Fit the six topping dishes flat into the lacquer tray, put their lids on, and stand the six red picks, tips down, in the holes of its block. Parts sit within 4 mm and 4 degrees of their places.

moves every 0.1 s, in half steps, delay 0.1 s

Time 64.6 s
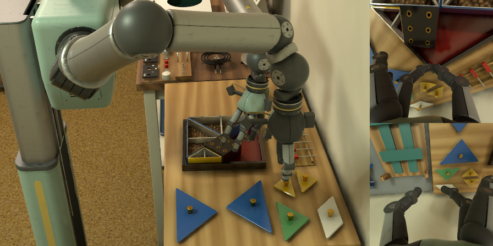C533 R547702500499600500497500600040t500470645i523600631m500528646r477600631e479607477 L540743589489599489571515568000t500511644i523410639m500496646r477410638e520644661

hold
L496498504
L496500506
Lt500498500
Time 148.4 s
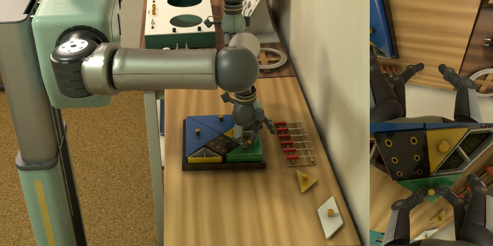C533 R537748589507600505571491570009t500485644i523578645m500512646r477581644e522650518 L535726684500599485502515599029t500524645i523397629m500477646r477403634e472642730

R498502498
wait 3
Rt500510496m500485494
R496498498t500501500m500499500
Rt500499500m500501500
R498498498
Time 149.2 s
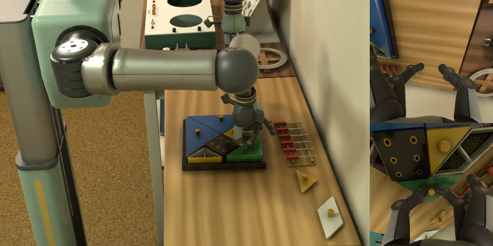C533 R537748589507600505571491570012t500485645i523578645m500514646r477581644e522650518 L535726684500599485502515599029t500524645i523397629m500477646r477403634e472642730

Rt500499499m500500499
R498494498t500499500
R500478498t500495500i500502499m500504500r500501499
R504462494t500491500i500512494m500510500r500511493
R519450481500494500500t500488500i500517491m500513500r500514492e493456486
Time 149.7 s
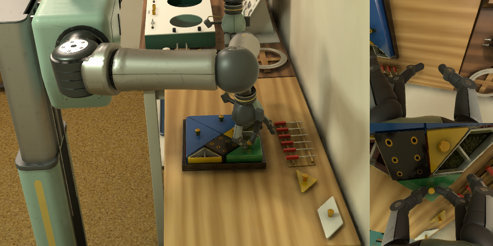C533 R538745589507600506571491570018t500481644i523579644m500517646r477581644e521648517 L535726684500599485502515599029t500524645i523397629m500477646r477403634e472642730

R538446464500490500500i500514492m500510500r500513491e487438479
R563460445502486498500i500512491r500512491e484452467
R580482434502480500500i500509493e486480461
R588494425502478500500i500507494r500506495e490498467
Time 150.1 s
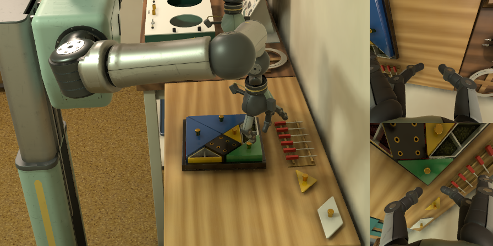C533 R548736581507599507564490576039t500471644i523597634m500528646r477598633e518638510 L535726685500599484502516599029t500524645i523397629m500477646r477403634e472642730

R588500425504478498500r500503497e491502473
R584506429504480498500i500501499e495512480
R571512440502482498500e502518496
R546530459500488498500e506524504
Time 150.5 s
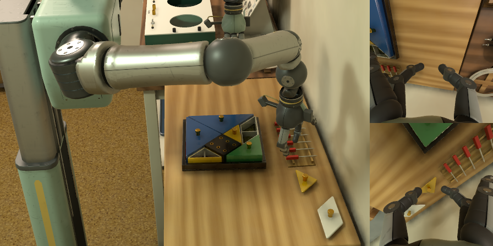C533 R568737566506599510551488585040t500471644i523600632m500528646r477602629e517640505 L535726684500599485502515599029t500524645i523397629m500477646r477403634e471642730

R528544473500492498500i500503497
R511550489
R502544496i500503497
R498530498
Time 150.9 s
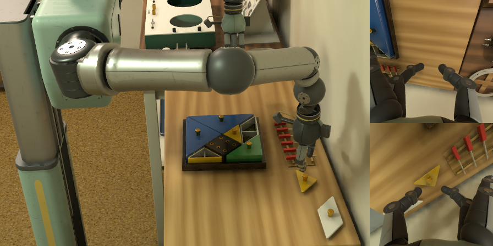C533 R574747561506599511547488588040t500471644i523600632m500528646r477602629e518646507 L535726684500599485502515599029t500524645i523397629m500477646r477403634e471642730

R496514500
hold
hold
hold
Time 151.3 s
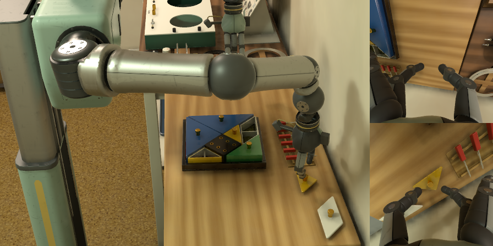C533 R573750561506599511547488587040t500471644i523600631m500528646r477602629e518648507 L535726684500599485502515599029t500524645i523397629m500477646r477403634e471642730

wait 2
R498502498t500502500i500502498m500497500
R498506498t500504500m500496500
R500514500
R500520500t500504501i500503497m500496501
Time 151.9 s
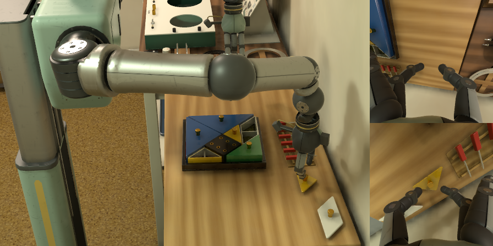C533 R574751561506599511547488587035t500473644i523599632m500526646r477602629e519649507 L535726684500599485502515599029t500524645i523397629m500477646r477403634e471642730

R498524500t500504501m500496501
R498524498t500504500m500496500
R498518498t500505500m500494500
R498510498t500505500m500494500
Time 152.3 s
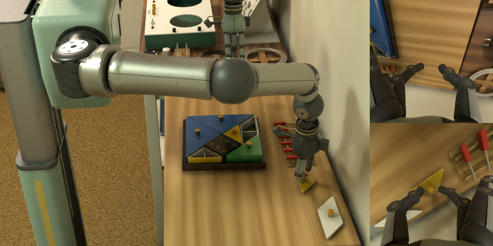C533 R574756561506599511547488588027t500477645i523599632m500521647r477602629e519652508 L535726684500599485502515599029t500524645i523397629m500477646r477403634e471642730

Rt500505500m500495500
Rt500505500m500494500
Rt500505500m500494500
Rt500505500m500494500
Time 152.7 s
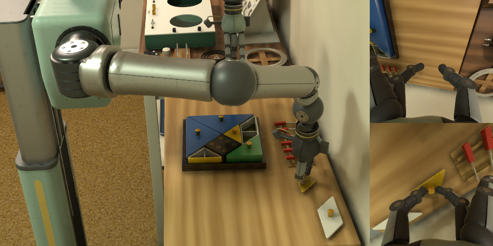C533 R574757562506599511547488588015t500482645i523599632m500515647r477602629e519652508 L535726684500599485502515599029t500524645i523397629m500477646r477403634e471642730

Rt500501500m500498499
Rt500508497i500502498m500487494r500498502
Rt500515493i500499501m500476487r500496503
Rt500521489i500496503m500469482r500494505
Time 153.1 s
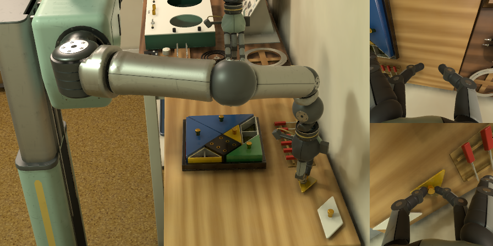C533 R574757561506599511547488587011t500484645i523598633m500512646r477601630e519652508 L535726684500599485502515599029t500524645i523397629m500477646r477403634e471642730

R498494498t500520490i500494504m500470483r500494505
R498486498i500494504r500494505
R498462498i500493504r500493505
R494440500500498500500i500493504r500493504
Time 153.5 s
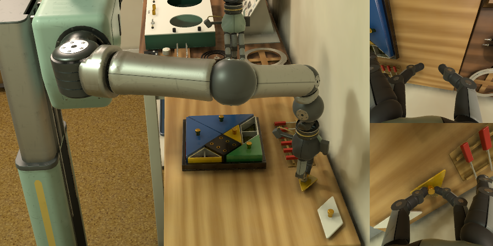C533 R574754561506599511547488587009t500485644i523591638m500512646r477593636e519651508 L535726684500599485502515599029t500524645i523397629m500477646r477403634e471642730

R482428505500490500500i500493504r500493504e494452496
R465430508500480500500i500493504r500493504
R441448517500464500500i500493504r500494503
R414470525500448500500i500493503r500494503
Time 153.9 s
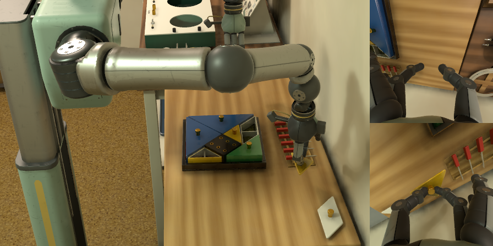C533 R566740564505599512532488594009t500485644i523583643m500512646r477585641e516641504 L535726684500599484502516599029t500524645i523397629m500477646r477403634e471642730

R400488530500436500500
R396496532500432500500r500497502e494480496
R394498534500430502500r500497502
R394498534500432502500
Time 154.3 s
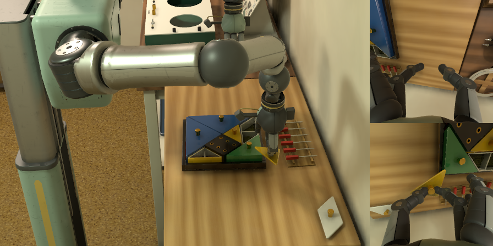C533 R544739571498599512483488598009t500485644i523578645m500512646r477581643e514636501 L535726684500599485502515599029t500524645i523397629m500477646r477403634e472642730

R394500536500432500500r500497502
R396500538500432500500e508488531
R398500536500432500500e510484539
R398502534500434502500e512488545
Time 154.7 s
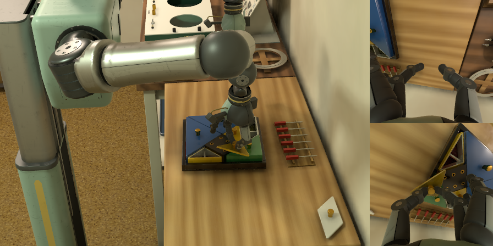C533 R521739579493599509436488576009t500485644i523578645m500512646r477578645e516633507 L535726684500599485502515599029t500524645i523397629m500477646r477403634e472642730

R412510531500444502500
R433518524500456500500
R461520514500474500500
R482518503502488502500
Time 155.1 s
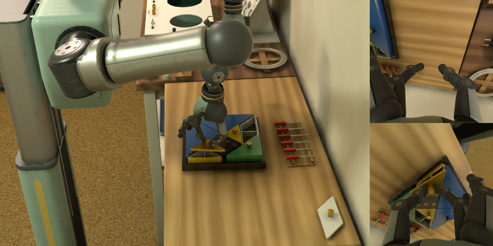C533 R507742584490599506415488551009t500486644i523578645m500512646r477578645e519634515 L535726685500599484502516599029t500524645i523397629m500477646r477403634e472642730

R494510500
hold
R498498498
hold
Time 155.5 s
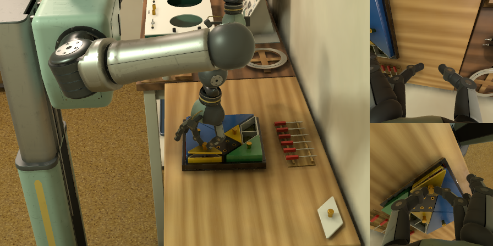C533 R506744584489599507414487549009t500486644i523578645m500512646r477578645e519635515 L535726684500599485502515599029t500524645i523397629m500477646r477403634e472642730

hold
hold
hold
R498498498498500498500
R496498498496498496500
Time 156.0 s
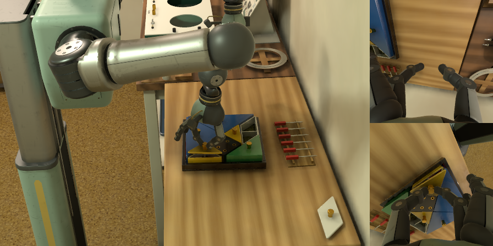C533 R506744584489599506414488549009t500486644i523578645m500512646r477578645e519635516 L535726684500599485502515599029t500524645i523397629m500477646r477403634e472642730

R494500500496496496500
R494502502494494496500
R496508500
R498512500
